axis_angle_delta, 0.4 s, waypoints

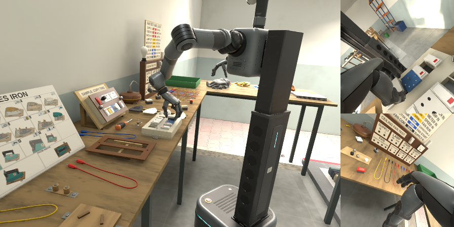R 541 -302 231, -2 0 -100, 94 34 -2, 96, tips 17 -13 122, 29 106 123, 6 107 125, -18 107 121. L 232 420 72, 0 -3 -100, 85 53 -2, 39, tips 17 -19 123, 26 -73 124, 6 -75 124, -14 -43 57. Base. Camera -713 1159 463, 76 -58 -30, -60 -80 6

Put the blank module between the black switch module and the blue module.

right position: 0.0 0.0 0.0; thumb: 0.0 0.0 0.0; index: 0.0 0.0 0.0; middle: 0.0 0.0 0.0; ring: 0.0 0.0 0.0
left position: 0.0 0.0 -0.4; rotation: 0.98 0.11 -0.19 0.3; gripper: 2.3; thumb: 0.1 -1.2 -0.2; index: 0.0 0.5 -0.1; middle: 0.0 0.7 -0.2; ring: 0.0 0.0 0.0
base: 0.0 0.0 0.0
